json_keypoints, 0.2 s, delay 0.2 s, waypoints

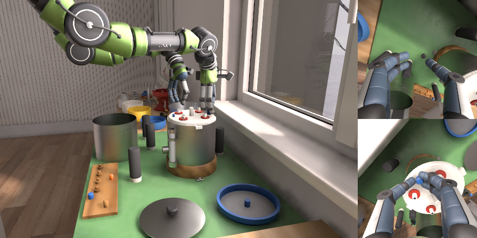R 727 2 214, 1 -9 -100, -56 -83 7, 8, tips 0 -12 145, 12 11 147, -12 15 147. L 657 210 202, 0 0 -100, 44 -90 1, 33, tips 0 25 146, 12 -25 146, -12 -25 147. Base. Camera 450 -850 452, 18 94 -29, 98 -19 -1
{"right": {"points": [725.3, 13.1, 333.2, 734.5, 13.9, 212.8, 719.1, -8.9, 214.6], "thumb": [0.0, -11.9, 145.0], "index": [11.5, 10.9, 146.6], "middle": [-11.5, 14.6, 146.8]}, "left": {"points": [656.7, 210.9, 322.4, 668.8, 186.6, 202.6, 645.4, 234.1, 202.3], "thumb": [0.0, 25.3, 145.9], "index": [11.5, -24.6, 146.2], "middle": [-11.5, -24.9, 146.8]}, "base": [0.0, 0.0, 0.000]}

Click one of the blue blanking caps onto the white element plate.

{"right": {"points": [703.8, 6.2, 403.3, 716.3, 16.8, 282.2, 694.3, -23.6, 285.2], "thumb": [0.0, -20.4, 145.0], "index": [11.5, 21.1, 146.1], "middle": [-11.5, 22.2, 146.2]}, "left": {"points": [657.0, 210.5, 322.3, 668.7, 186.9, 202.4, 646.0, 233.1, 202.1], "thumb": [0.0, 25.2, 145.9], "middle": [-11.5, -24.3, 146.7]}, "base": [0.4, -0.4, 0.000]}
